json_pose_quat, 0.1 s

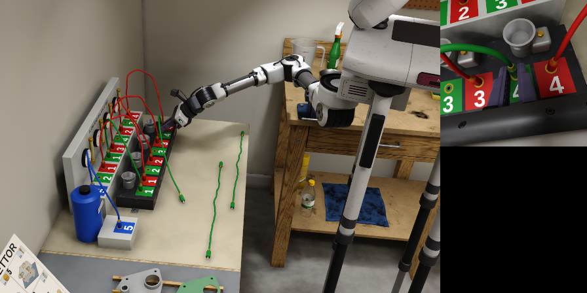R 876 -30 76, 72 19 -67, 26 -97 0, 12. Base. Camera 166 1473 1087, 25 -80 -55, -94 -33 5
{"arm": {"position": [0.876, -0.030, 0.076], "rotation": [0.052, -0.906, -0.118, -0.403], "gripper": 0.012}, "base": [0.000, 0.000, 0.000]}

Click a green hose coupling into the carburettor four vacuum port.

{"arm": {"position": [0.876, -0.030, 0.065], "rotation": [0.055, -0.905, -0.117, -0.405], "gripper": 0.000}}
